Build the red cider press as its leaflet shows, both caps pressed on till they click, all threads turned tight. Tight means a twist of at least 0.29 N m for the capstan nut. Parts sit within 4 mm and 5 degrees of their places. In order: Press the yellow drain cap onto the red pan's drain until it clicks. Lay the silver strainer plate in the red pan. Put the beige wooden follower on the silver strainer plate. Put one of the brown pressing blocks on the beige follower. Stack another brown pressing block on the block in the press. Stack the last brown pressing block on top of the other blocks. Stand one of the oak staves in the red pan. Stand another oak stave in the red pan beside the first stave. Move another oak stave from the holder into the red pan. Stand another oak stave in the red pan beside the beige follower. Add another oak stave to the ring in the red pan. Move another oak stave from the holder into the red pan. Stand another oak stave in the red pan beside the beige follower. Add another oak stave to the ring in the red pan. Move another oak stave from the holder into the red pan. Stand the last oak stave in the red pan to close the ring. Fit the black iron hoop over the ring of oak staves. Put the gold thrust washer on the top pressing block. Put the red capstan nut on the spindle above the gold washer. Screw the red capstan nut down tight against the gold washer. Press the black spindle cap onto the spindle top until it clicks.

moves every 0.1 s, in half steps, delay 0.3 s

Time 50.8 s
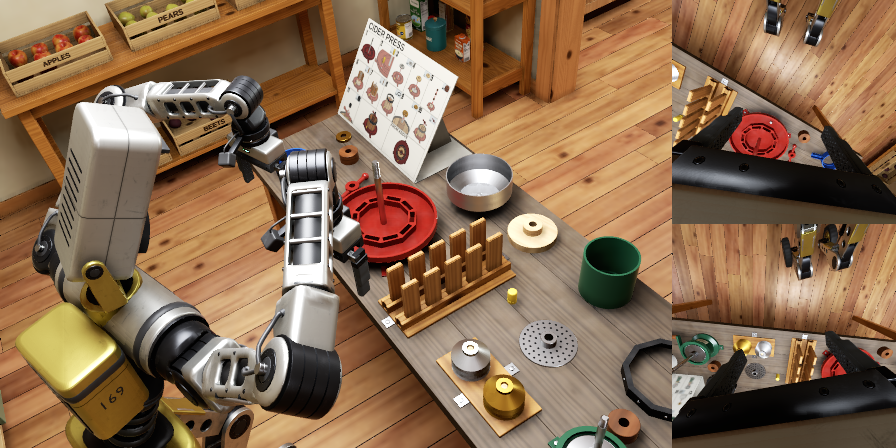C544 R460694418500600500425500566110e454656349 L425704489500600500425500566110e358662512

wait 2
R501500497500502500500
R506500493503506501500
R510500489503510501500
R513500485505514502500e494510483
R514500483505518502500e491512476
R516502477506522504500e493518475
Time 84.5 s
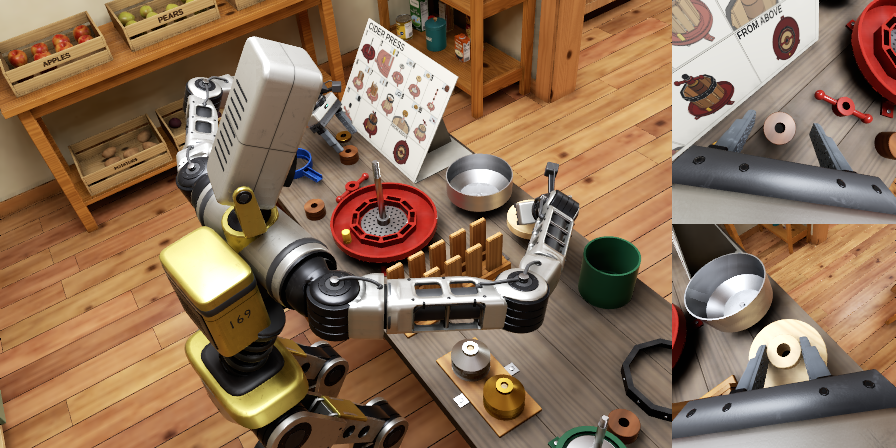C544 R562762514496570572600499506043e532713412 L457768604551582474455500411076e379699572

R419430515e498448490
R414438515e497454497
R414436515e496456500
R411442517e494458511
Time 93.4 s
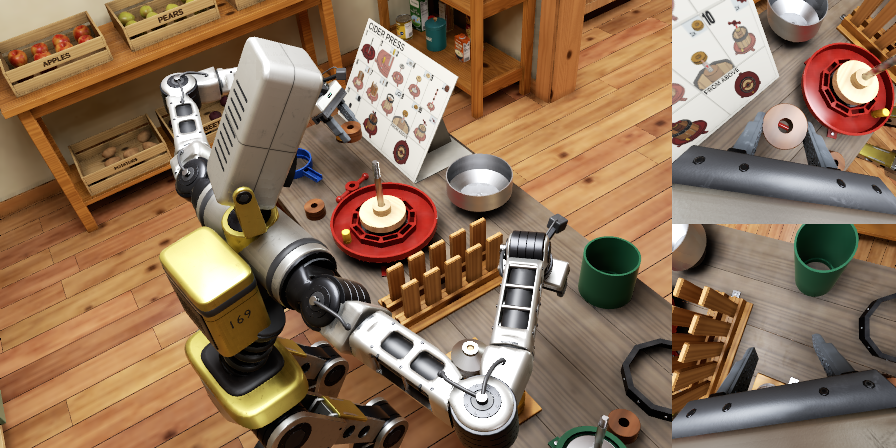C544 R550746442521590537586501449076e508702356 L464743580551582474455500411051e368692569

R542536413483522512500 L522450418e514468496
R539536416484522514500 L523454415
R532530430487518510500 L524458412
R523520450491512509500 L523464410
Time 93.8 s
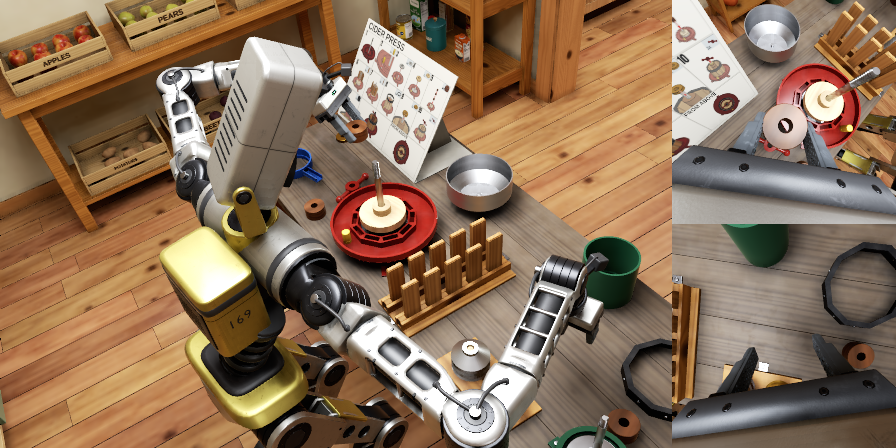C544 R560754422518596521577500436076e505705353 L469731562551582474455500411051e369687568

R513510474495506504500 L523468410
R503504492 L525478414e540454491
L518498434
L510518460
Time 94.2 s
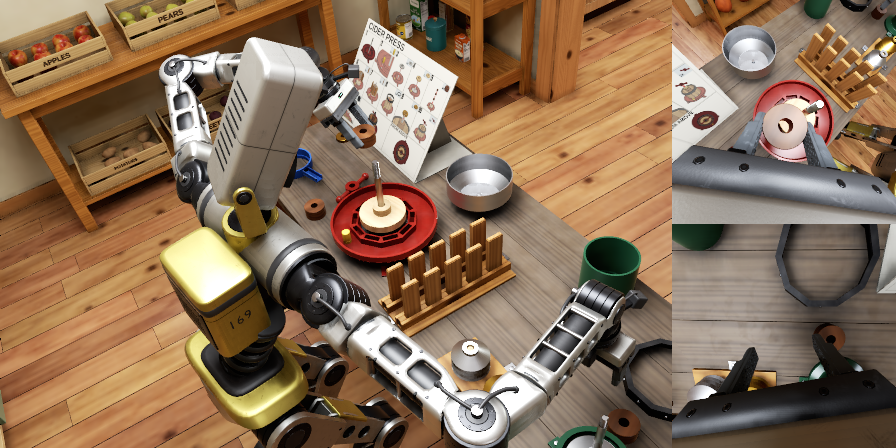C544 R567761406511599510567500426076e506705354 L474721542551582474455500411051e374679567

L503518483
hold
hold
hold
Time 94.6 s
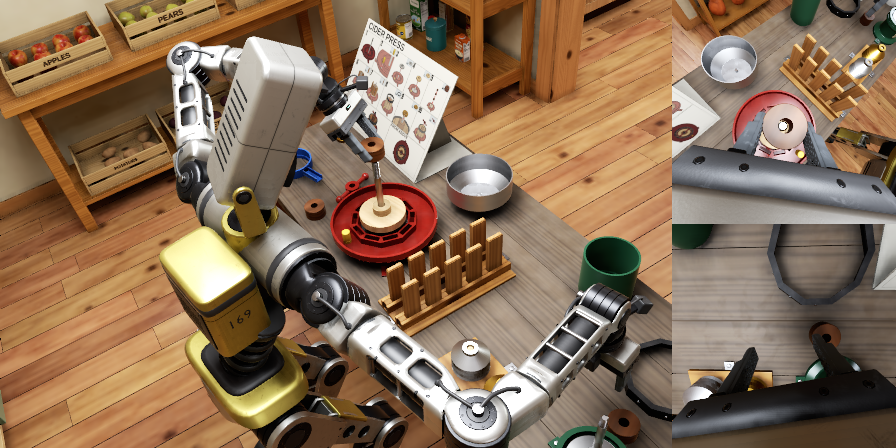C544 R567761405511599509567500426076e506705354 L478721528551582474455500411051e382672566

hold
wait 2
L501512502
L503524503
L503530503
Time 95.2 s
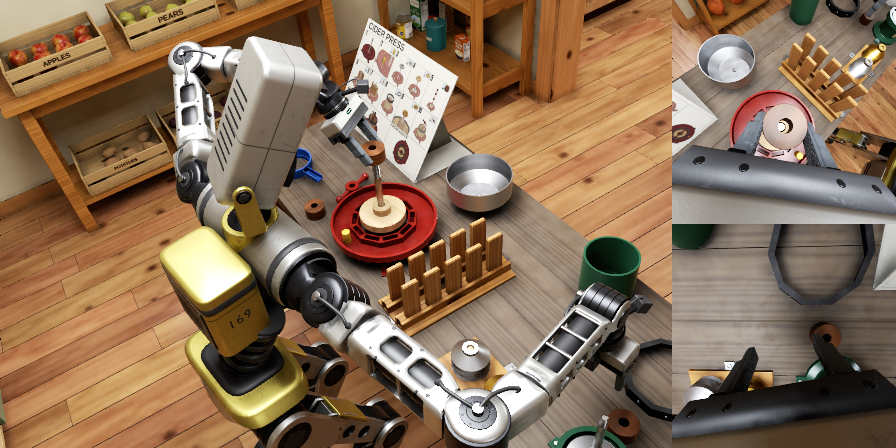C544 R567761405511599510567500426076e506705354 L478721527551582474455500411051e382672566

L501536502
L500554500
L500572500e511512506
L500582500e517520508
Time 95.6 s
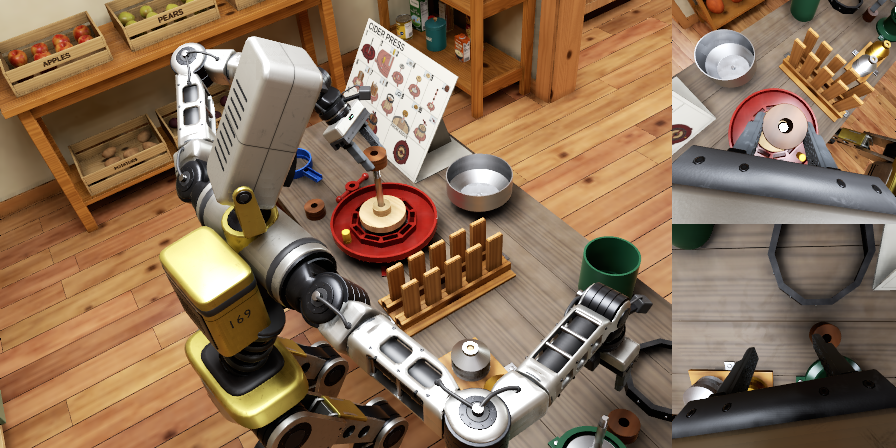C544 R567761405511599510567500426076e506705354 L478727528551582474455500411051e383674567

L501582502e517538514
L501576502502500499500e517542514
L501566502e513546514
L503548501e509538511
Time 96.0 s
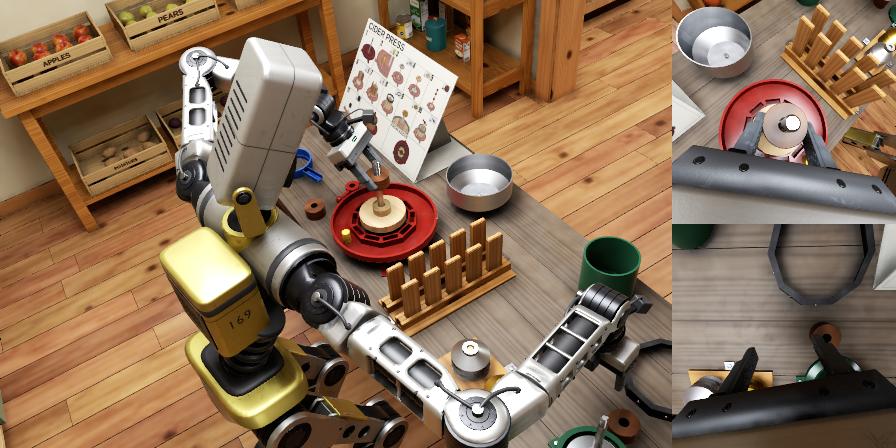C544 R567761405511599510567500426076e506705354 L478743528551582474455499411050e385678568

L501530502e508516503
L501514502e504504500
hold
hold
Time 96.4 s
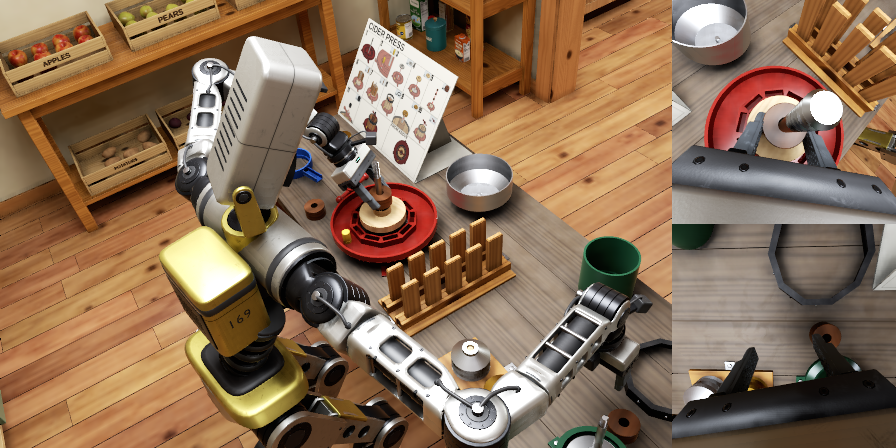C544 R567761405511599510567500426076e506705354 L478756528551582474455500411050e388687571

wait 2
L502500499500500500520
hold
L500500500
hold
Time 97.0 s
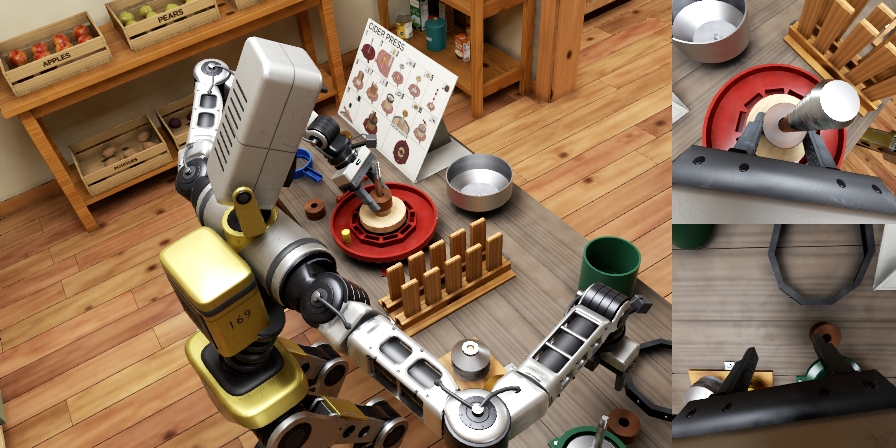C544 R567761405511599510567500426076e506705354 L478757528551582474455500411050e389687571

L490492507
L472482515
L450480525500498500500
L433486535500494500500e399536491
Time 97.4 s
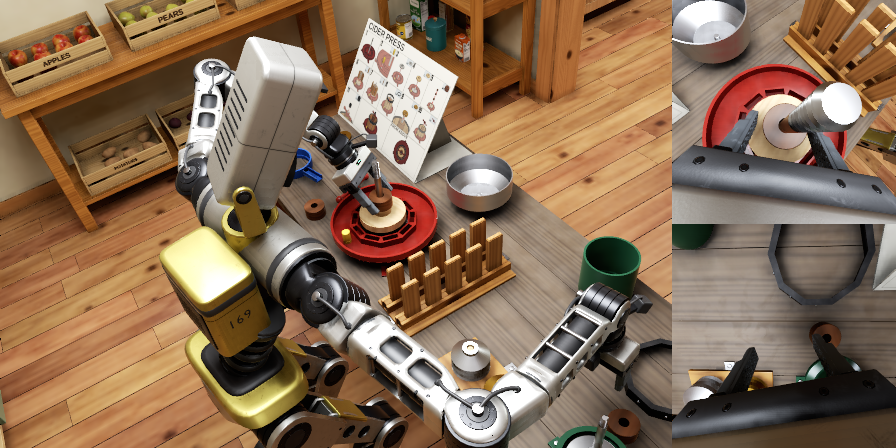C544 R567761405511599510567500426076e506705354 L478757528551582474455500411070e389687571

L423500544500490500506
L420520545500486500500
L421534545500484500500
L422538546501484502500
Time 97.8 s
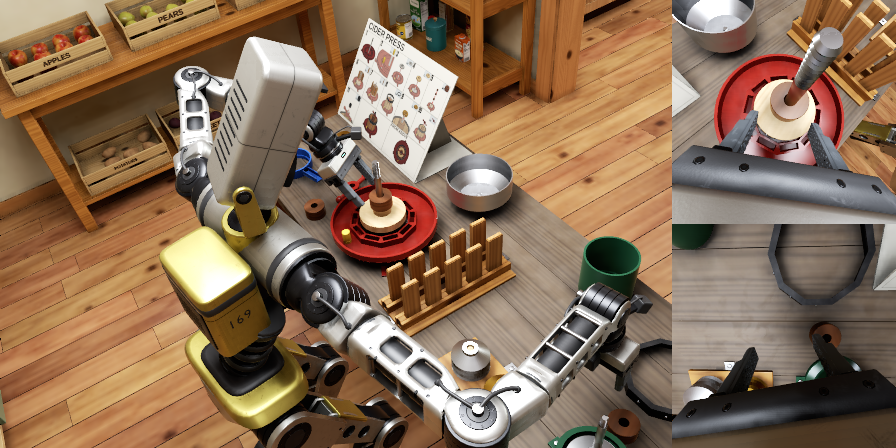C544 R567761405511599510567500426076e506705354 L468753533552582475457500410070e373691570

L424540546501484502500
L424540546500484500500
L432536540500484500500
L448528530501488502500
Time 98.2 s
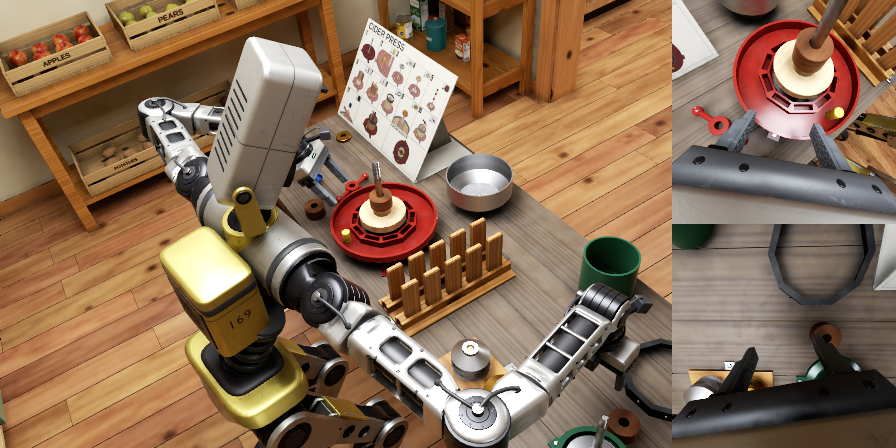C544 R567761405511599510567500426076e506705354 L451759543555582482467501405076e350703561

L469518519501492502500
L489508509
hold
hold
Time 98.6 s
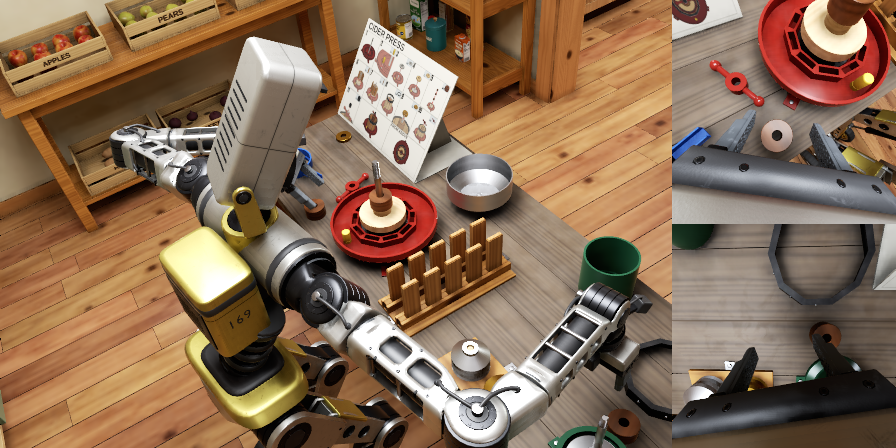C544 R567761405511599510567500426076e506705354 L436767552556582488478501402076e335710548

hold
hold
hold
hold
